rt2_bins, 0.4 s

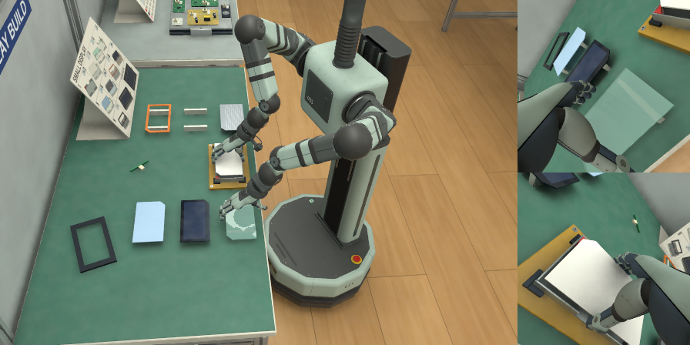R 406 -51 840, -9 7 -99, 88 -46 -12, 81, tips 0 10 105, 18 108 92, 2 108 94, -11 109 90. L 475 168 845, -13 4 -99, -91 38 14, 81, tips 13 27 92, 18 -106 93, 3 -106 94, -11 -107 91. Base. Camera 912 1007 2004, -35 -60 -72, -89 46 4

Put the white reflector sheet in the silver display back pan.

0 128 129 127 128 128 128 32 128 128 128 128 128 128 128 128 128 128 128 128 128 128 128 128 128 128 0 128 128 128 128 128 128 128 128 128 128 128 128 128 128 128
